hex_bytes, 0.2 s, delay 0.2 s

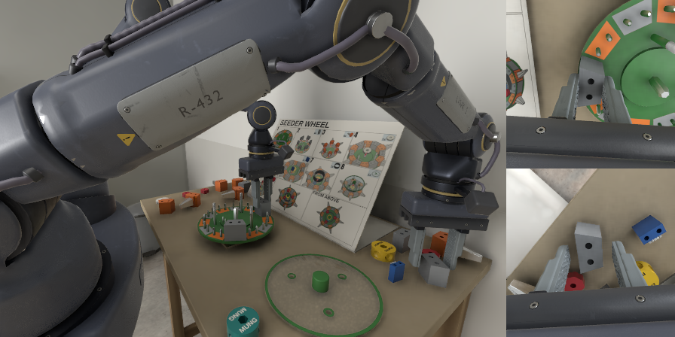R 316 265 371, 0 100 0, -99 0 17, 46. L 20 234 585, 0 100 0, -84 0 -54, 24. Base. Camera 300, 0 24 97, 100 2 0

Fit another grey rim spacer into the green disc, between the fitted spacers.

8047FF7FE8197FD802FFF800800800800800800FFF800800800
